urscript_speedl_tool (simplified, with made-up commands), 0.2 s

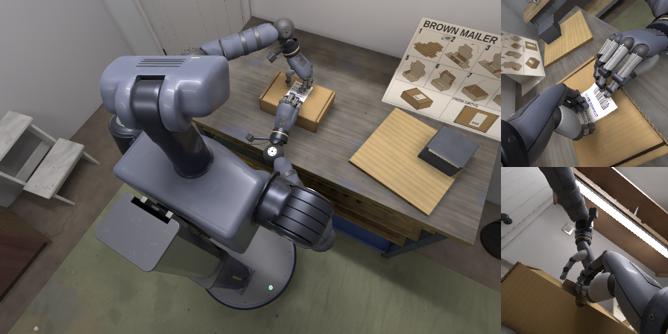R 58 818 653, 34 37 86, 13 -93 35, 4, tips 14 33 125, 21 52 125, 4 52 125, -13 50 122, -27 53 109. L 82 829 721, -20 98 4, -83 -19 53, 30, tips 15 -23 125, 21 -68 125, 4 -68 124, -12 -71 122, -27 -73 109. Base. Camera 1722, -10 90 42, 99 11 0

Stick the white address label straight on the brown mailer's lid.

right: speedl(in_tool([0.000, 0.015, 0.000, 0.00, 0.00, 0.00]), a=5)
right: rq_move(176)
right: set_thumb([0.001, -0.073, -0.004])
right: set_index([0.000, 0.074, -0.001])
right: set_middle([0.000, 0.067, -0.001])
right: set_ring([0.000, 0.077, 0.000])
right: set_little([-0.002, 0.079, 0.000])
left: speedl(in_tool([0.000, 0.000, 0.000, 0.00, 0.00, 0.00]), a=5)
left: rq_move(154)
left: set_thumb([0.000, 0.000, 0.000])
left: set_index([0.000, -0.006, 0.001])
left: set_middle([0.002, -0.006, 0.001])
left: set_ring([-0.006, -0.004, -0.003])
left: set_little([0.000, 0.000, 0.000])
set_base([0.000, 0.000, 0.00])
